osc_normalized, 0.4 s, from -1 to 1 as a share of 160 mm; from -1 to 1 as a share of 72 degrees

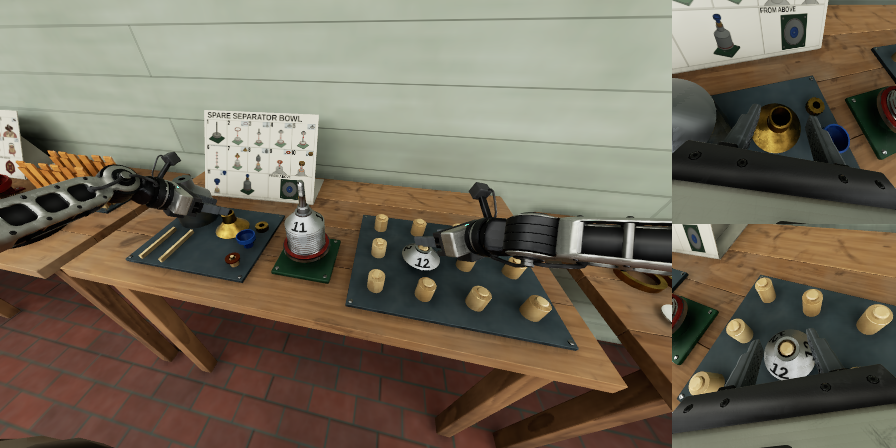R 555 -108 88, 62 45 -64, 59 -81 0, 57. L 544 458 91, 67 -35 -65, -46 -89 1, 60. Camera 123 20 444, 75 18 -63, 23 -97 0

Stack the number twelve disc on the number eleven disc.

[0.030, 0.032, -0.168, 0.000, 0.000, 0.000, -0.04, 0.000, 0.000, 0.000, 0.000, 0.000, 0.000, -0.08]
